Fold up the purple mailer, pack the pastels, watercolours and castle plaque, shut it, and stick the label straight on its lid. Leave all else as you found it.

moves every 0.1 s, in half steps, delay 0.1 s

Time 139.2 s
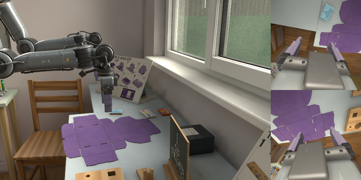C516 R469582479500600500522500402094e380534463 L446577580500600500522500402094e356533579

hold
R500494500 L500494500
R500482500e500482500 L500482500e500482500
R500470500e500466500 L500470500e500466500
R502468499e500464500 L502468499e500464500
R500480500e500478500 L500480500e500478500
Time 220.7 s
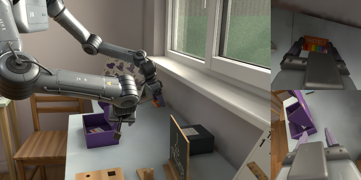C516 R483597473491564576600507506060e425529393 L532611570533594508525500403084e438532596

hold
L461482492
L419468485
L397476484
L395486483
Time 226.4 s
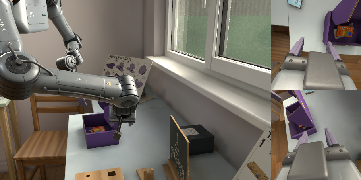C516 R483597474491564576600507506060e425529393 L433600543534594504514500401079e407527626

L511508558500506500500
L533510561500506500497
L556516561501506502500
L576518557501508502500e506456523
L582518550500508500500e510462516
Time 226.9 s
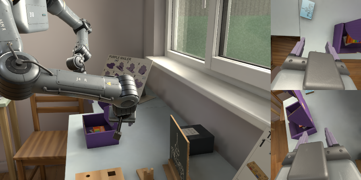C516 R483597474491564576600507506060e425529393 L443602558534594503508500400073e418510634

L588518548500508500500
L586518549500508500500
L576528544500508500500
L565544537500508500500
L541538522
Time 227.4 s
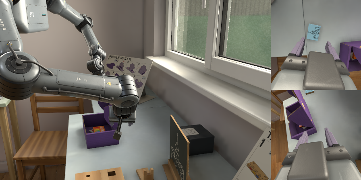C516 R483597473491564576600507506060e425529393 L467611572534594500500500400073e421504636

L515516508
hold
hold
L507528502500500500497
L515554501e516524480
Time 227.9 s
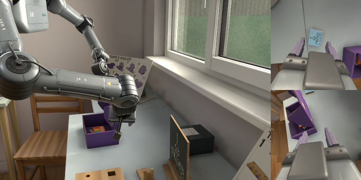C516 R483597473491564576600507506060e425529393 L469615574534594500499500400073e422506635

L516556499e520524477
L517544501
L511528501500500500497
L504512499
L500504500499500498497
